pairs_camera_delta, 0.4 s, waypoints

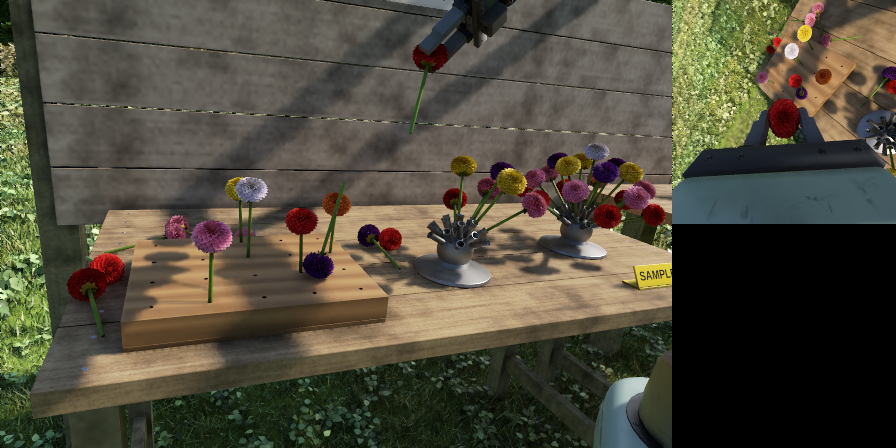R 145 -258 672, -70 71 6, 31 23 92, 41. Base. Camera 349, 8 -95 -30

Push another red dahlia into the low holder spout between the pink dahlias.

position x=+124 y=-6 z=+52 rotation rx=-17.6 ry=+19.3 rz=+4.1 grip=-3 | base forward=+0 left=+0 turn_left=+0.0
